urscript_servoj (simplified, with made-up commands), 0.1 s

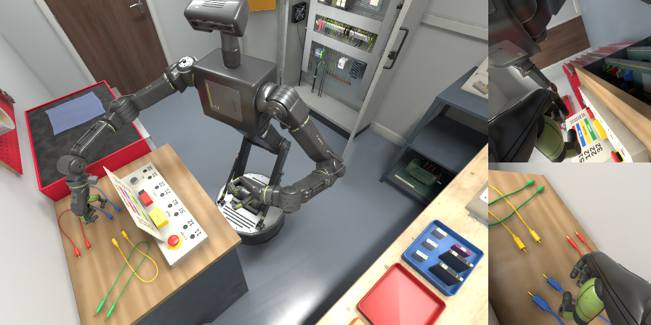R joints 75 30 -71 51 77 -64 9, 656 -230 930, -22 10 -97, 96 20 -20, 15, tips 17 26 106, 17 68 108, 6 44 74, -10 40 66, -22 39 60. L joints -7 44 15 122 115 -74 -138, 375 200 1025, 73 -60 -31, 64 77 1, 15, tips 17 -26 106, 17 -68 108, 6 -44 74, -10 -40 66, -22 -39 60. Torso joints 457. Base. Camera 642 515 1724, -48 -40 -78, -57 82 -7
right: servoj([1.3003, 0.5229, -1.2381, 0.8874, 1.3366, -1.1112, 0.1587])
right: rq_move(216)
right: set_thumb([0.017, 0.026, 0.106])
right: set_index([0.017, 0.068, 0.108])
right: set_middle([0.006, 0.044, 0.074])
right: set_ring([-0.010, 0.040, 0.066])
right: set_little([-0.022, 0.039, 0.060])
left: servoj([-0.1189, 0.7607, 0.2541, 2.1207, 2.0124, -1.2994, -2.4021])
left: rq_move(216)
left: set_thumb([0.017, -0.026, 0.106])
left: set_index([0.017, -0.068, 0.108])
left: set_middle([0.006, -0.044, 0.074])
left: set_ring([-0.010, -0.040, 0.066])
left: set_little([-0.022, -0.039, 0.060])
set_torso([0.457])
set_base([0.000, 0.000, 0.0000])

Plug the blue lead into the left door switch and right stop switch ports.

right: rq_move(215)
right: set_thumb([0.017, 0.026, 0.107])
right: set_little([-0.021, 0.039, 0.060])
left: servoj([-0.1231, 0.7736, 0.2490, 2.1207, 2.0215, -1.2865, -2.4078])
left: rq_move(215)
left: set_thumb([0.017, -0.026, 0.107])
left: set_little([-0.021, -0.039, 0.060])
set_base([0.000, 0.000, 0.0004])
